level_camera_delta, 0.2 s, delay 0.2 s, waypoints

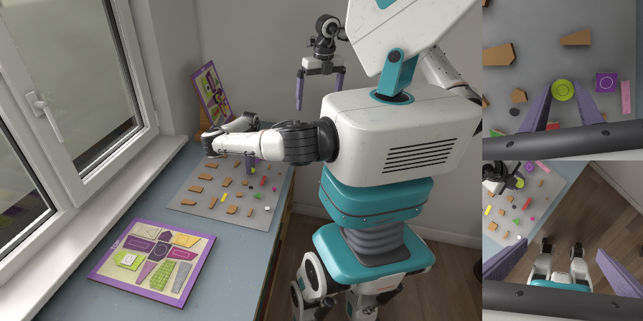R 259 439 935, 0 100 0, 98 0 20, 128. L 14 803 1035, 0 100 0, 35 0 94, 41. Base. Camera 1590, -2 59 81, 100 4 0

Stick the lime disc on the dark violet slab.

R500500500 L500487499500500500497 B500500500
